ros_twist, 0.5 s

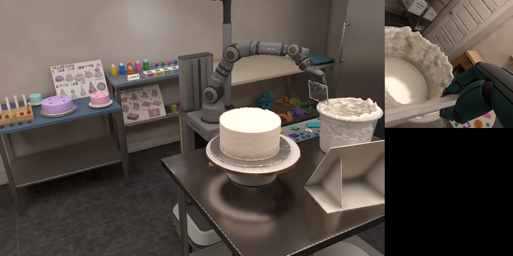R 525 325 307, 17 5 -98, 91 38 17, 0, tips 4 28 104, 17 34 98, 4 49 106. Base. Camera 1791 -907 895, -83 37 -42, 42 90 -4

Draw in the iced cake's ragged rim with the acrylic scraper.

twist: {linear: {x: 0.010, y: -0.202, z: 0.075}, angular: {x: -0.02, y: 0.07, z: -0.06}}
gripper: {position: 0.000}
thumb: {thumb_x: 0.000, thumb_y: 0.000, thumb_z: 0.000}
index: {index_x: 0.000, index_y: 0.000, index_z: 0.000}
middle: {middle_x: 0.000, middle_y: 0.000, middle_z: 0.000}
cmd_vel: {linear: {x: 0.000, y: 0.000}, angular: {z: 0.000}}
